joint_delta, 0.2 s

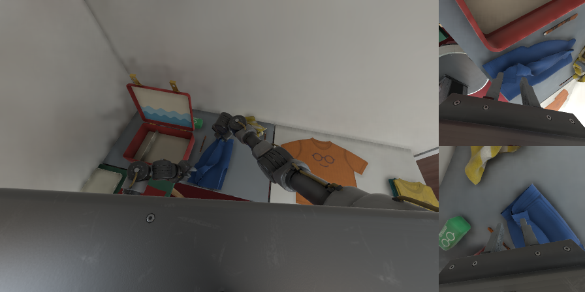R joints 37 -9 -37 49 -30 -67 108, 590 21 81, 23 8 -97, -64 -74 -21, 35. L joints -7 15 -6 109 -71 -55 127, 359 166 79, 27 -38 -88, 61 -64 47, 36. Torso joints 909. Base. Head 3 61. Camera 116 3 827, 48 3 -88, 5 -100 0

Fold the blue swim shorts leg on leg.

R511511483496447518582540 L497493496503511484499514 T501 B500500500
